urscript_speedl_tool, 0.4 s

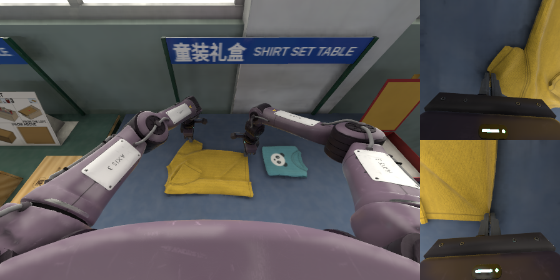R 198 682 390, 0 100 -7, 0 7 100, 2. L -114 682 487, 0 100 -7, 0 -7 -100, 2. Base. Head 0 54. Camera 696, 0 81 58, 100 0 0

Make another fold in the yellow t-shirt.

speedl(in_tool([0.002, -0.013, 0.001, 0.04, 0.00, 0.00]), a=5) # right
rq_move(255) # right
speedl(in_tool([0.001, 0.014, 0.001, -0.03, 0.00, -0.01]), a=5) # left
rq_move(255) # left
set_base([0.000, 0.000, 0.000])
set_head([0.00, 0.00])
